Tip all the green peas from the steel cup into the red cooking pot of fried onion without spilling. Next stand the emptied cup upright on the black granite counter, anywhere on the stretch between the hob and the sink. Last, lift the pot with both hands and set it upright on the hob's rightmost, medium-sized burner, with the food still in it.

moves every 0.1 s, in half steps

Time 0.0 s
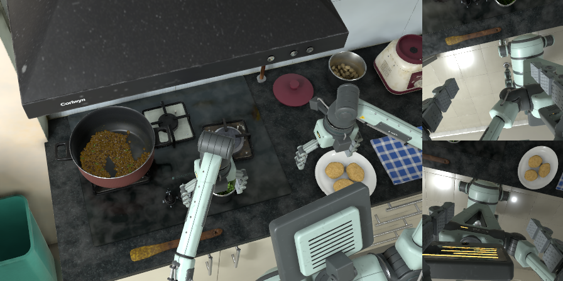C558 R576790415500600500596500529116e650769398 L508798393500600500596500529116e489777320

hold
L498500500500498500500
L490502499502492500500
L476504496506484498500
L461508493510474493500
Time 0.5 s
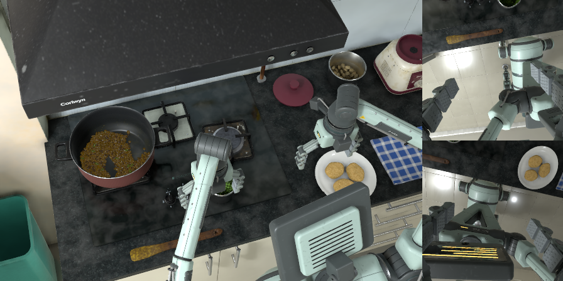C558 R576790415500600500596500529116e650769398 L506798392501600502593499535116e488778318

L447514490513464491500
L433522487515454489500
L423530486515446485500
L417540488515440481500e464556445
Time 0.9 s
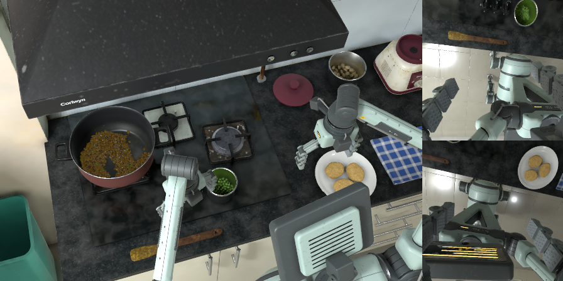C558 R576790415500600500596500529116e650769398 L492803390508599514575485564116e480787308

L415552491514436475500
L419564496514434471500
L424576506511434467500
L437588517509438463500e448598472
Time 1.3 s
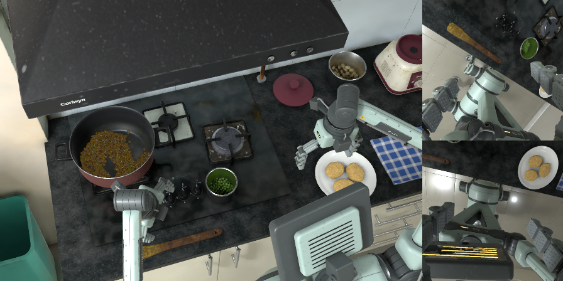C558 R576790415500600500596500529116e650769398 L473817389519593532529464589116e470804297

L452596530505442461500e445604488
L471600544501446460500e448602504
L494598559497450458500e453598518
L517592569495458458500e456594533
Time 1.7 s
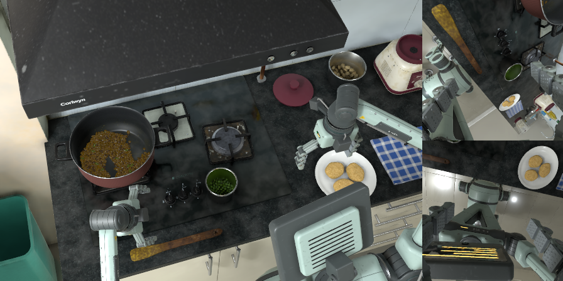C558 R576790415500600500596500529116e650769398 L467839399532584544478462590116e458828297

L538584577493464460500e460586547
L556574580491470465500e464576555
L572562579492476469500e469564565
L582548574490482471500e475556568
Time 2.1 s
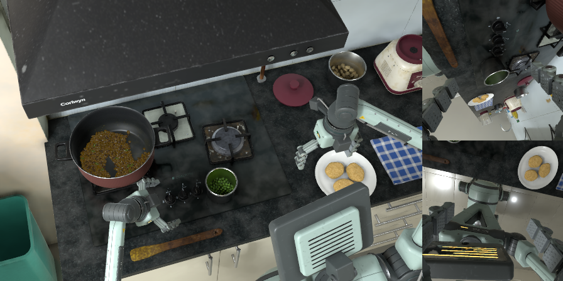C558 R576790415500600500596500529116e649769398 L479856416544576548449478583116e450845310

L583538566490486475500e479542568
Re504496502 L583530556490488479500e487526561
L578522544493492483500e490516555
L569514533493494488500e492510547
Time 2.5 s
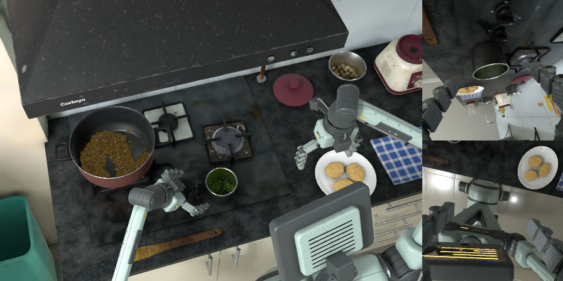C558 R576790415500600500596500529116e650769398 L497863429552572546439494579116e447853325

L556510524495496490500e497506538
L539506517498498494500e498504528
L523506508498498496500e499500514
L508502503
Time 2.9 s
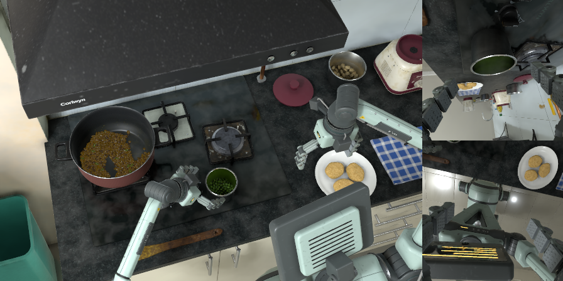C558 R576790415500600500596500529116e650769398 L507865433555571544437500578116e446853332

hold
hold
hold
L504510504
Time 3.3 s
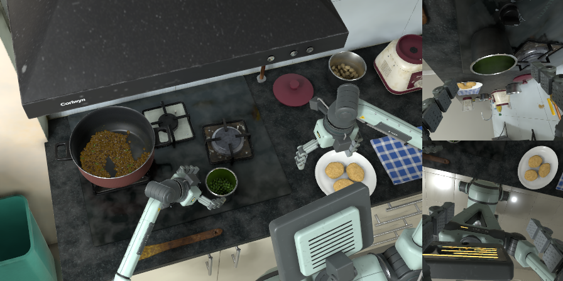C558 R576790415500600500596500529116e650769398 L507865434555571545437500577116e446853332

L509522507
L517538515
L524552520
L526558524
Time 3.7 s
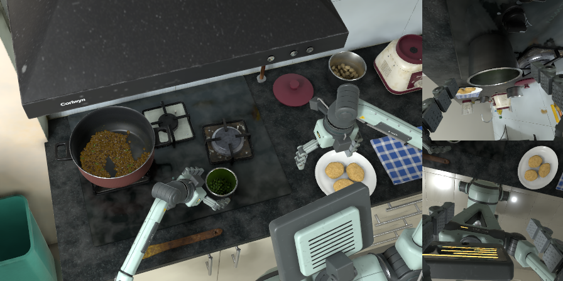C558 R576790415500600500596500529116e650769398 L512875437555571545437500578116e446856334

L526552524
L526544522
L523534518500500500460
L517522513500500500460
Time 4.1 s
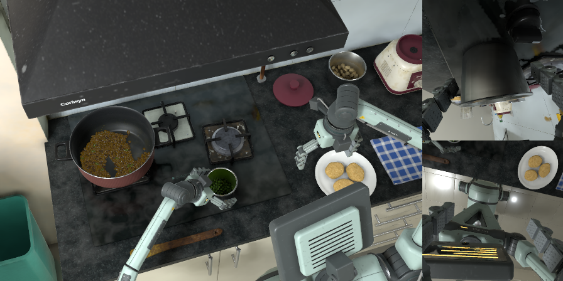C558 R576790415500600500596500529116e650769398 L517884442555571544437500578116e447860340

L511514509500500500460
hold
L500502502500500500460
L500500500500498500460
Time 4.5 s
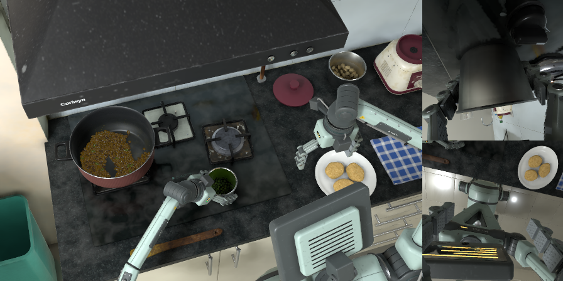C558 R576790415500600500596500529116e650769398 L518885443555571544437500578089e447861341

L500500500500500500490
L500500500500500500490
L500500500500500500490
hold
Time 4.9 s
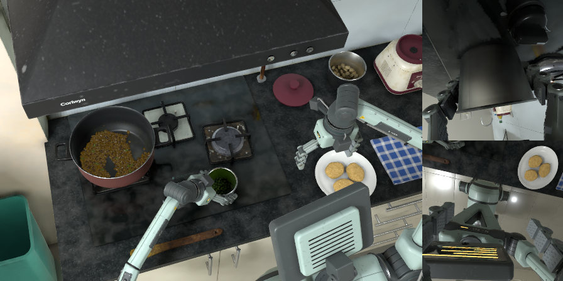C558 R576790415500600500596500529116e650769398 L518885443555571545437500578089e447861341

hold
L498492500
L496480500
L492460503500498500500
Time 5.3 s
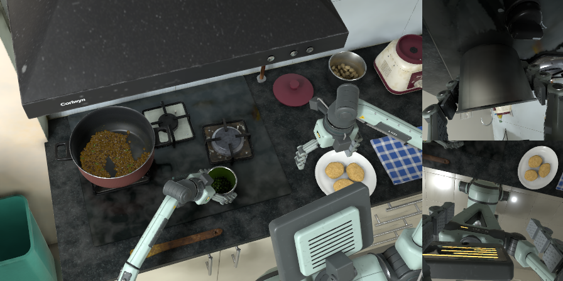C558 R576790415500600500596500529116e650769398 L517883443555571544437500577089e447860342

L486444505500494500500
L477434508500486500500
L467432511502480500500
L455434514502472500500
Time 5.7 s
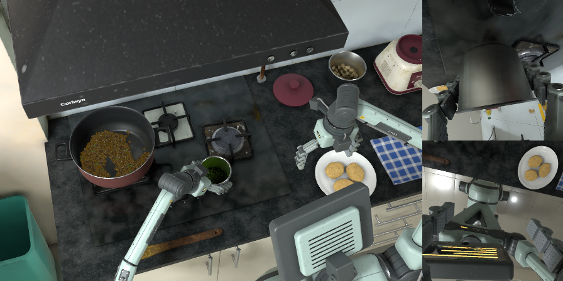C558 R576790415500600500596500529116e650769398 L511868445549571551428500569089e447857343

L449438514500468500500
L447438516500466500500
L447440516500464500500e498476500
L447440516500464500500
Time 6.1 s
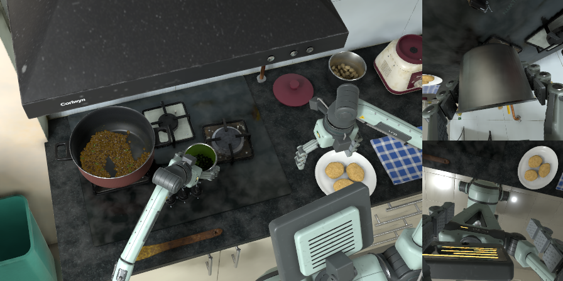C558 R576790415500600500596500529116e650769398 L499855448533571562412500547089e446852342

L445440516500466500500
L439446519502468502500
L433456519502470504500
L424470524502472506500
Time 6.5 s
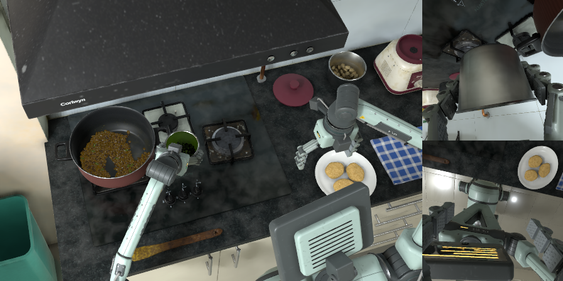C558 R576790415500600500596500529116e650769398 L485844453517571569403499525089e447849346

L414482529503476508500
L408492531503480510500
L404496531505482510500
L402498532505482510500
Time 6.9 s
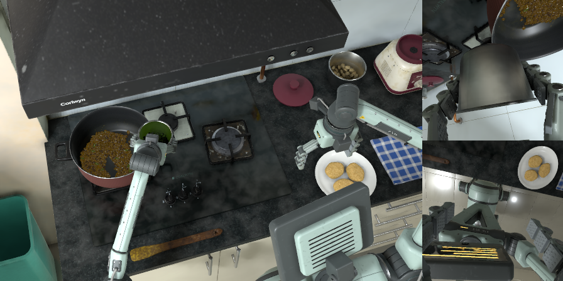C558 R576790415500600500596500529116e650769398 L464842460501570572401492509089e447848348

L400500532503480512500
L400498532503480512500
L402498532505482512500
L402498532505482512500e503494516
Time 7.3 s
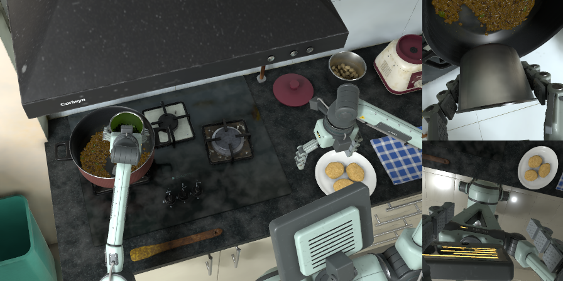C558 R576790415500600500596500529116e650769398 L442842467485568572401484495089e448848351

L402498532505482512500e504490522
L412496529505484512500
L426498524505486510500
L449498518502490506500
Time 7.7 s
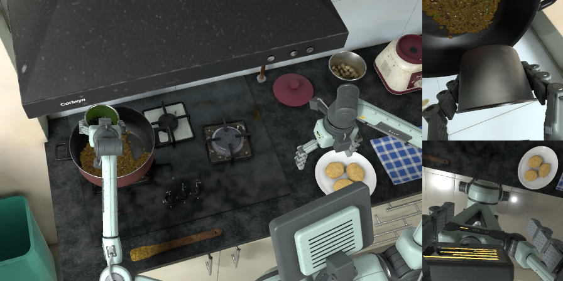C558 R576790415500600500596500529116e650769398 L423841472473565571404478483089e449847356

L469498510502494504500
L486498505500496504500
hold
hold
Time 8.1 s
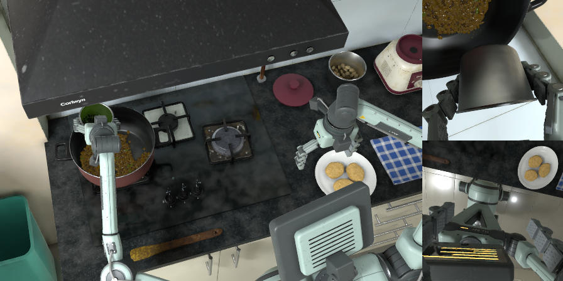C558 R576790415500600500596500529116e650769398 L421841474470564571405477481089e449846358

hold
hold
L498500500500504504500
L496500502501508510500
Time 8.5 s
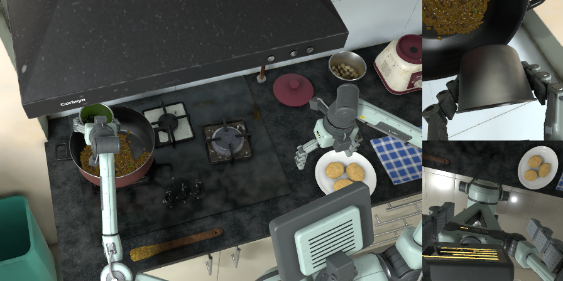C558 R576790415500600500596500529116e650769398 L420841474470563571405474482089e449846358

L490500505500514520500
L485500507498520530500
L483498507499524538500
L481498508499528542500
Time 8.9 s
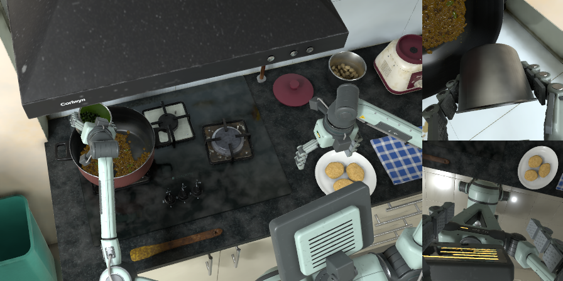C558 R576790415500600500596500529116e650769398 L417842475467556576413451498089e448848355

L483498507497528544500
L485498507498526546500
L488496505498524548500
L490496503498524546500
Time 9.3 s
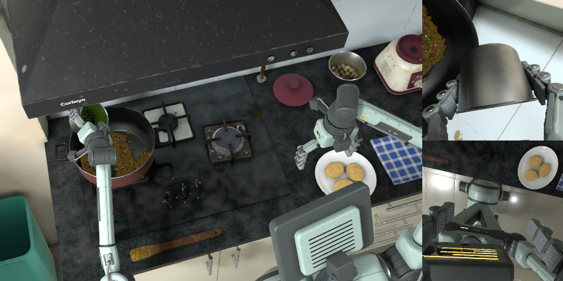C558 R576790415500600500596500529116e650769398 L414841477465545582437424515089e448849351

L492496503497522544500
L494494502497518544500
L498494502497516540500
L502492500497514538500
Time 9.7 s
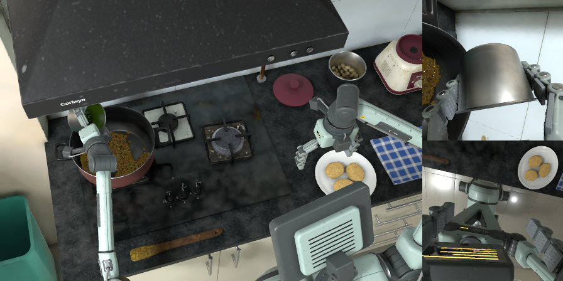C558 R576790415500600500596500529116e650769398 L413840477463535586468408524089e447851347

L504492498497512536500
L504494498497510534500
L504494498497510534500
L504492498497510536500
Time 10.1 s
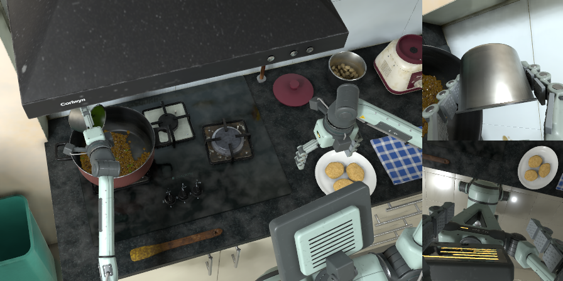C558 R576790415500600500596500529116e650769398 L414839477462527588496404528089e447851344

L506492498497510536500
L506492498497510534500
L506492498497508534500
L506494498495506537500
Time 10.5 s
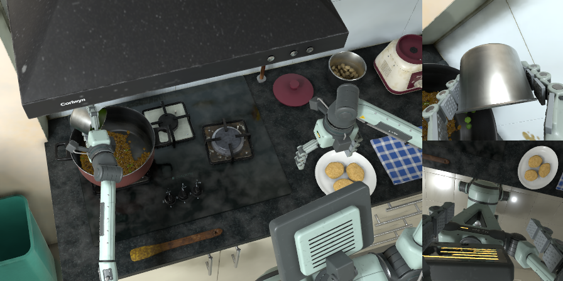C558 R576790415500600500596500529116e650769398 L415837477461519590525408530089e446852341

L508494497495506537500
L508494497497504536500
L506494498497504536500
L508494497497504534500
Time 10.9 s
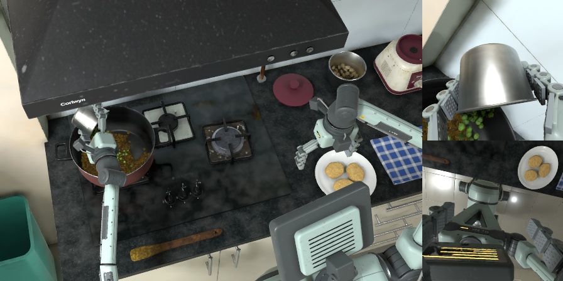C558 R576790415500600500596500529116e650769398 L416836476460510591551420531089e446852338

L508494495497504536500
L510494497497504536500
L508496497496502532500
L506496498496502526500
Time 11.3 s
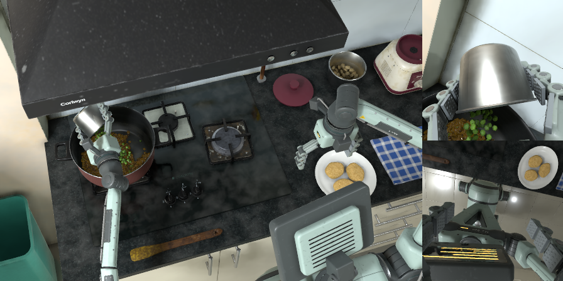C558 R576790415500600500596500529116e650769398 L418835475461502592571437532089e446853336

L504496498497502518500
L502498500499500512500
hold
hold
